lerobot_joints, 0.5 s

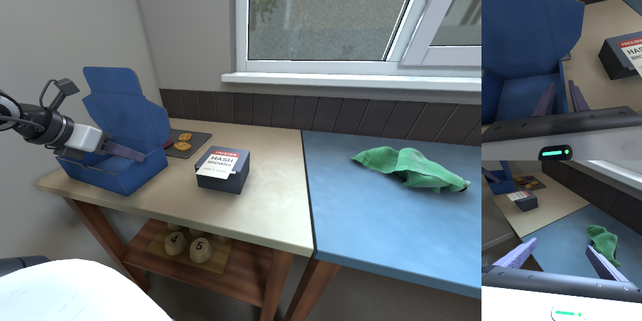R joints 77 48 -28 89 -78 94 -21, 529 -210 226, 35 71 -61, 90 -44 0, 128. L joints 129 127 -84 131 -96 92 15, 307 541 101, 67 17 -72, 26 -97 0, 36. Torso joints 278. Base. Head 34 33. Camera 144 50 349, 69 48 -54, 57 -82 0
{"right_j1.pos": 77.3, "right_j2.pos": 48.5, "right_j3.pos": -28.2, "right_j4.pos": 88.8, "right_j5.pos": -77.5, "right_j6.pos": 94.3, "right_j7.pos": -21.3, "right_grip.pos": 100, "left_j1.pos": 129.2, "left_j2.pos": 126.7, "left_j3.pos": -83.9, "left_j4.pos": 131.4, "left_j5.pos": -96.3, "left_j6.pos": 91.7, "left_j7.pos": 15.5, "left_grip.pos": 28, "t1.pos": 277.6, "forward.pos": 0.0, "left.pos": 0.0, "turn_left.pos": 0.0, "pan.pos": 34.4, "tilt.pos": 32.7}

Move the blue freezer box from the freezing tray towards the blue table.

{"right_j1.pos": 77.2, "right_j2.pos": 48.5, "right_j3.pos": -28.2, "right_j4.pos": 88.9, "right_j5.pos": -77.5, "right_j6.pos": 94.2, "right_j7.pos": -21.3, "right_grip.pos": 100, "left_j1.pos": 129.1, "left_j2.pos": 129.2, "left_j3.pos": -91.0, "left_j4.pos": 132.0, "left_j5.pos": -101.0, "left_j6.pos": 85.9, "left_j7.pos": 14.5, "left_grip.pos": 28, "t1.pos": 278.3, "forward.pos": -0.2, "left.pos": 0.1, "turn_left.pos": 0.0, "pan.pos": 34.4, "tilt.pos": 32.7}
